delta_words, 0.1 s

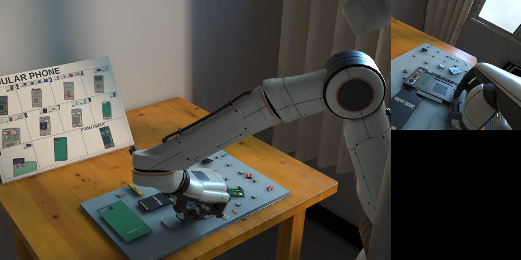R 8 741 989, -3 97 24, 83 -11 54, 3, tips 25 49 153, 26 83 157, 9 64 89, -15 61 79, -31 60 72. Camera 1511, 0 45 89, 100 0 0

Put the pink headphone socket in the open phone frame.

R right 0 open 3t500498501i500500500m500500500r501500500l499500500
